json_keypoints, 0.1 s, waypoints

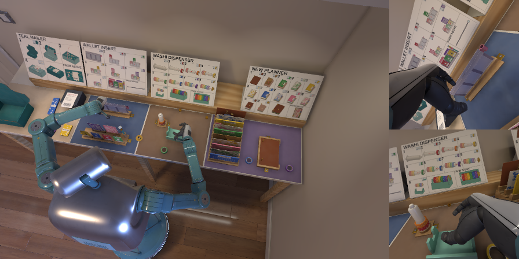R 580 -232 85, 30 73 -61, 92 -39 -1, 33, tips 15 13 124, 15 80 125, 6 43 74. L 595 244 166, -1 34 -94, -100 -1 0, 34, tips 15 -13 125, 15 -80 126, 6 -44 74. Base. Camera -84 -464 1482, 44 8 -90, 18 -98 0
{"right": {"points": [543.3, -319.6, 159.0, 555.0, -221.6, 85.7, 604.1, -242.3, 85.2], "thumb": [15.3, 13.4, 124.2], "index": [14.6, 80.3, 125.4], "middle": [6.3, 43.3, 74.0]}, "left": {"points": [595.9, 202.7, 278.5, 568.3, 243.7, 165.9, 622.2, 243.9, 165.7], "thumb": [15.5, -13.2, 124.6], "index": [15.0, -80.5, 125.5], "middle": [6.4, -43.6, 73.9]}, "base": [0.0, 0.0, 0.000]}

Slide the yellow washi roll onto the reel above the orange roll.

{"right": {"points": [510.6, -357.6, 152.5, 528.7, -261.8, 77.4, 577.3, -287.0, 77.0], "thumb": [14.6, 13.6, 124.2], "index": [14.7, 79.9, 125.5], "middle": [6.3, 43.5, 73.7]}, "left": {"points": [595.9, 201.9, 278.5, 567.7, 243.0, 166.0, 622.3, 243.5, 165.8], "thumb": [15.6, -12.3, 124.6], "index": [15.1, -81.3, 125.5], "middle": [6.4, -43.9, 72.6]}, "base": [-0.2, -0.4, 0.000]}
